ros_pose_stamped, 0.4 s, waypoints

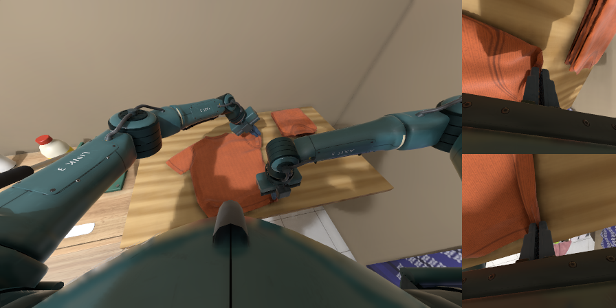R 336 -144 818, 4 -16 -99, 20 -97 16, 3. L 616 -114 834, 14 -65 -75, 15 -73 66, 4. Base. Head 0 49. Camera 107 0 1277, 66 0 -75, 0 -100 0
right_pose: {position: {x: 0.3358, y: -0.1438, z: 0.8175}, orientation: {x: 0.991, y: 0.103, z: 0.010, w: 0.080}}
right_gripper: {position: 0.0031}
left_pose: {position: {x: 0.6161, y: -0.1140, z: 0.8336}, orientation: {x: 0.930, y: 0.095, z: 0.041, w: 0.351}}
left_gripper: {position: 0.0036}
base: {forward: 0.0000, left: 0.0000, turn_left: 0.000}
head: {pan: -0.001, tilt: 0.850}

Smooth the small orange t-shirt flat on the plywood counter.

right_pose: {position: {x: 0.3354, y: -0.1439, z: 0.8181}, orientation: {x: 0.991, y: 0.103, z: 0.010, w: 0.080}}
right_gripper: {position: 0.0000}
left_pose: {position: {x: 0.6150, y: -0.1125, z: 0.8375}, orientation: {x: 0.932, y: 0.101, z: 0.039, w: 0.347}}
left_gripper: {position: 0.0060}
base: {forward: -0.0001, left: 0.0001, turn_left: 0.000}
